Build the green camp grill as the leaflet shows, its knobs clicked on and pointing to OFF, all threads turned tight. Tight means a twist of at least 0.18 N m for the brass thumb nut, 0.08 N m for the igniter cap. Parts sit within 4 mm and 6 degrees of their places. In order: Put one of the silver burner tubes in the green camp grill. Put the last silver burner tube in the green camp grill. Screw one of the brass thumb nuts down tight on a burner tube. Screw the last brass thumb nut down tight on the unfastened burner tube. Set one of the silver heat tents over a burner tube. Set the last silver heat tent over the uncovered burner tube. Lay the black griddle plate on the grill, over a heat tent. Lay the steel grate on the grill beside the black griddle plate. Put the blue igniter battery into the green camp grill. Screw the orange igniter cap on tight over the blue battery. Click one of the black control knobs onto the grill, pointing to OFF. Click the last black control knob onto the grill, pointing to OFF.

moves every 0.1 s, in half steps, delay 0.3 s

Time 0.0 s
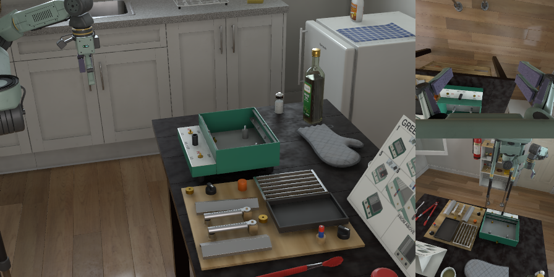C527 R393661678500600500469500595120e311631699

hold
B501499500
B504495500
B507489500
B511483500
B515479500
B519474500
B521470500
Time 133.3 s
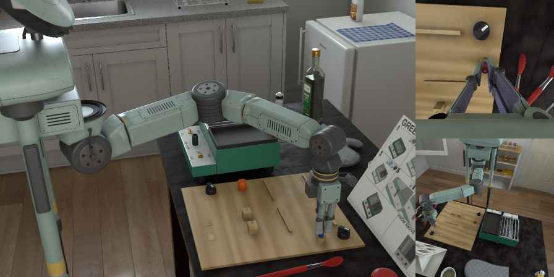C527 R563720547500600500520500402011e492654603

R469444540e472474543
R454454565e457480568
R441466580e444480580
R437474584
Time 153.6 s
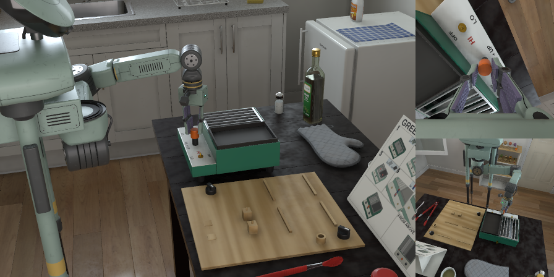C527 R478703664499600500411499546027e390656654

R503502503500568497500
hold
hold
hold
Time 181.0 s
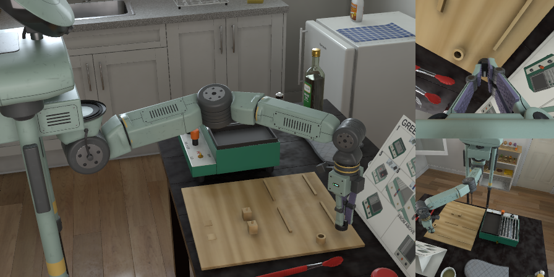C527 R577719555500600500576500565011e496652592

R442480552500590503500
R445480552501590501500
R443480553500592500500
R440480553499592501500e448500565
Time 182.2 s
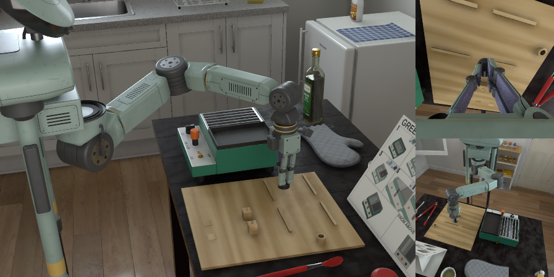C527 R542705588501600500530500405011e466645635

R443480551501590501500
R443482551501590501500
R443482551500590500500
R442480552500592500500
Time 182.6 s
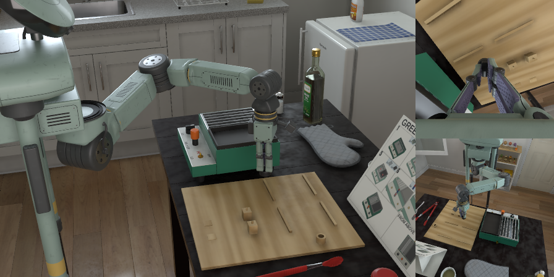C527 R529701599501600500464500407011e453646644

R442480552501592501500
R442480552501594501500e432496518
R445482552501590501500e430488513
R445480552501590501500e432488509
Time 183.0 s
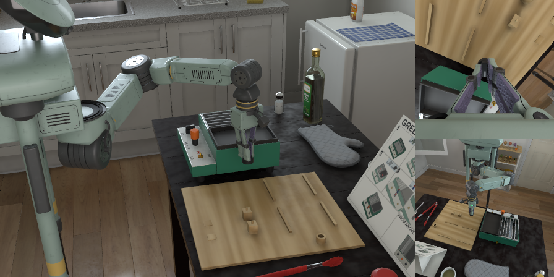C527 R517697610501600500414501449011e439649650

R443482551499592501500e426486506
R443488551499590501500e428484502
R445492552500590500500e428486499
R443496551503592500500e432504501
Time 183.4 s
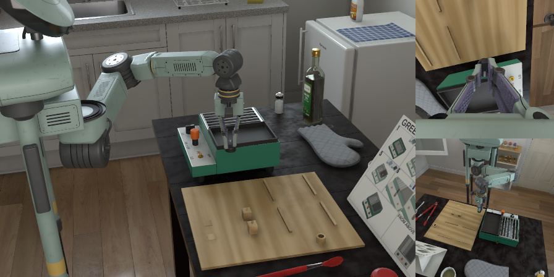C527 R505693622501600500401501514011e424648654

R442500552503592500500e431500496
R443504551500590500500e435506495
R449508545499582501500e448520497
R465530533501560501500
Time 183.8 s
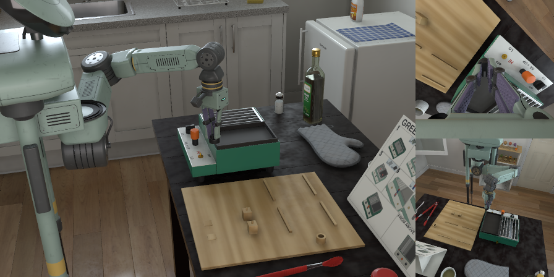C527 R493691633501600500432500573011e408646654

R480554519501534501500
R493560507
R497552503500504500500
R500530500
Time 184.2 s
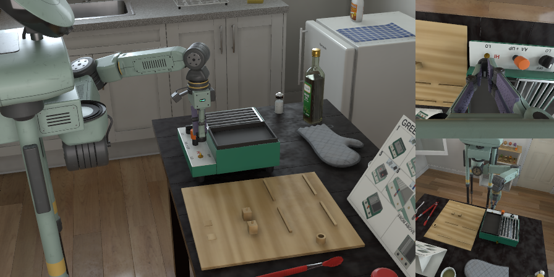C527 R484696641500600500476500597011e396650654

hold
hold
hold
R500500500
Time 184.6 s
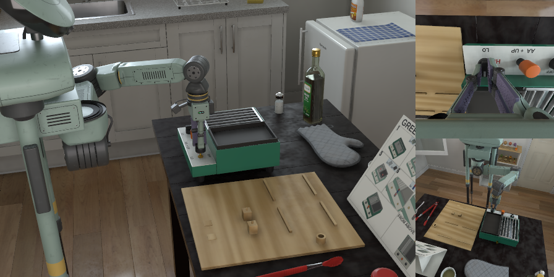C527 R483705642500600500479500598011e394656655

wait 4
R499508501
R497514503501502499500
R499518501
R499518499
hold
R500504500
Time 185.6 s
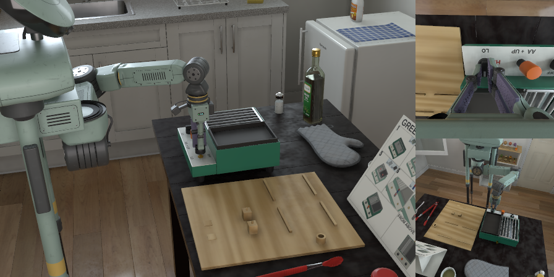C527 R483706642500600500480500598011e394657655

hold
hold
R500510500
R500518500
R500524500
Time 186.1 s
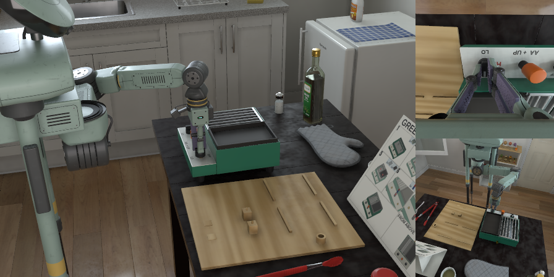C527 R483709642501600500480500598011e393658655

R500530500
R500532500
hold
hold
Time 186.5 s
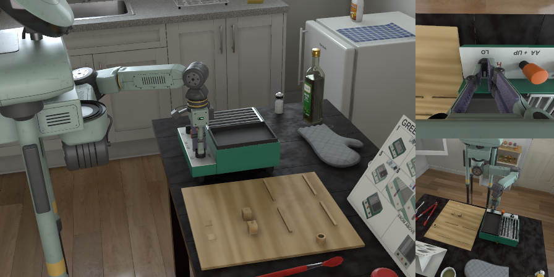C527 R483710642501600500480500598011e394659655

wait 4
R500514500
R500498500
R499496499
R499494499
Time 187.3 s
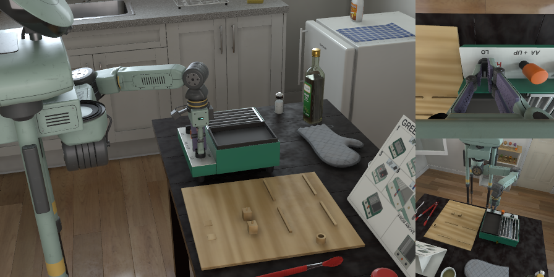C527 R483710642501600501480500598011e394659655

hold
hold
R500494500500500500513
hold
hold
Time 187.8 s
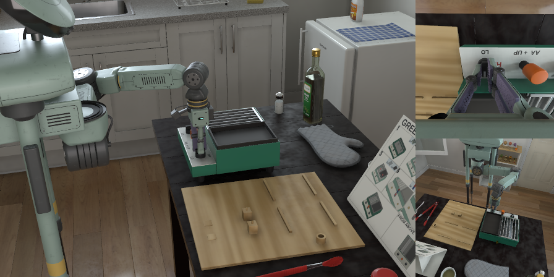C527 R483710642501600500480500598011e393659655

hold
R500502500
hold
hold
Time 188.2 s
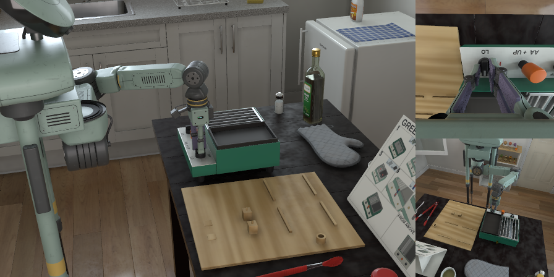C527 R483709642501600501480500598021e394658655

hold
R500478500
R500456503500500500526
R503438509
R507432516
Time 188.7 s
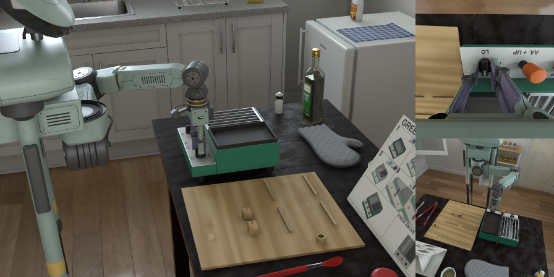C527 R483709642501600500480500598024e394658655

R512422527
R515420533
R515422533
R513434529
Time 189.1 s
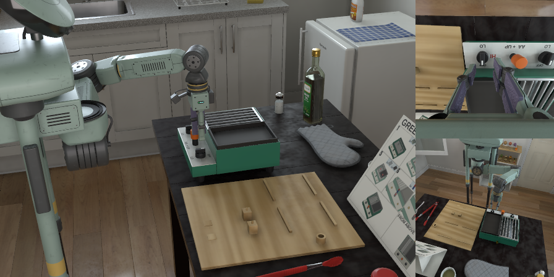C527 R484695645501600500480500598040e395652654

R509448524
R507462519
R504480510
R501494501
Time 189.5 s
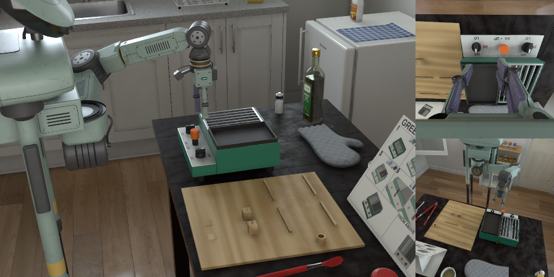C527 R487679651501600500480500598050e399645653

hold
hold
hold
hold
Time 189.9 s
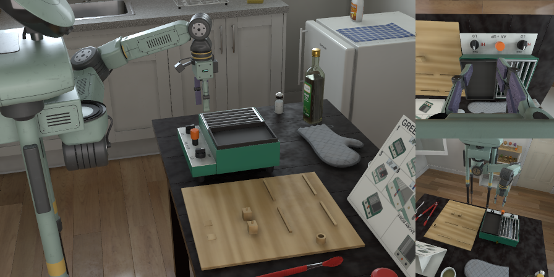C527 R487675653501600500480500598050e401642653

hold
hold
hold
hold
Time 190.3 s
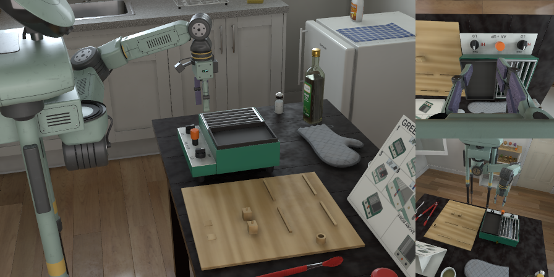C527 R487675653501600500480500598050e401642653

hold
hold
hold
hold
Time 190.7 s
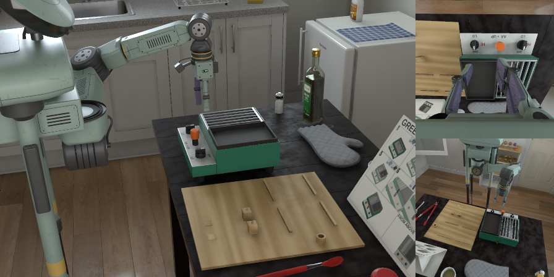C527 R487675653501600500480500598050e401642653

done
